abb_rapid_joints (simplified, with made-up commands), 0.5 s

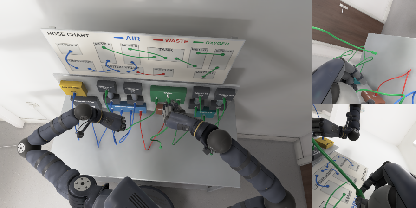R joints 125 47 -76 109 122 -38 -75, 449 -4 691, 81 53 -25, -54 84 0, 1, tips 16 36 124, 16 59 126, 7 45 63, -10 43 56, -22 42 51. L joints 59 76 -37 127 114 -72 -58, 406 224 371, 41 -7 -91, 17 99 0, 19, tips 15 -23 124, 15 -70 125, 7 -44 74, -10 -40 66, -21 -39 60. Torso joints 815. Base. Camera 106 -77 1442, 39 14 -91, 33 -94 -1
T_ROB_R: MoveAbsJ [124.7,46.7,-75.8,109.2,122.2,-37.9,-75.0], v10, fine, tool0;
T_ROB_R: g_MoveTo 1.1;
T_ROB_R: Set_thumb [15.6,36.0,123.9];
T_ROB_R: Set_index [16.0,59.0,125.9];
T_ROB_R: Set_middle [6.7,45.3,62.6];
T_ROB_R: Set_ring [-10.1,43.0,55.7];
T_ROB_R: Set_little [-21.9,41.8,50.8];
T_ROB_L: MoveAbsJ [58.9,76.2,-36.6,127.2,113.8,-71.7,-58.2], v10, fine, tool0;
T_ROB_L: g_MoveTo 19.2;
T_ROB_L: Set_thumb [15.5,-22.9,123.8];
T_ROB_L: Set_index [14.9,-70.3,125.3];
T_ROB_L: Set_middle [6.7,-43.8,73.9];
T_ROB_L: Set_ring [-10.1,-40.2,65.9];
T_ROB_L: Set_little [-21.4,-38.9,59.7];
Set_torso [815.5];
Set_base [0.0,0.0,0.0];

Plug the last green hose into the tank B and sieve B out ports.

T_ROB_R: MoveAbsJ [136.7,41.4,-79.0,95.1,114.9,-42.9,-67.3], v300, fine, tool0;
T_ROB_R: g_MoveTo 0.0;
T_ROB_R: Set_thumb [18.7,61.3,112.6];
T_ROB_R: Set_index [20.7,32.9,113.9];
T_ROB_R: Set_middle [6.6,44.9,63.2];
T_ROB_R: Set_ring [-10.2,43.2,55.5];
T_ROB_R: Set_little [-21.3,41.0,51.4];
T_ROB_L: MoveAbsJ [59.0,76.1,-36.6,127.2,113.8,-71.8,-58.0], v10, fine, tool0;
T_ROB_L: g_MoveTo 19.1;
T_ROB_L: Set_thumb [15.4,-23.6,123.9];
T_ROB_L: Set_index [14.6,-70.1,125.2];
T_ROB_L: Set_middle [6.6,-43.9,74.1];
T_ROB_L: Set_ring [-10.1,-40.3,65.7];
T_ROB_L: Set_little [-21.1,-38.8,59.6];
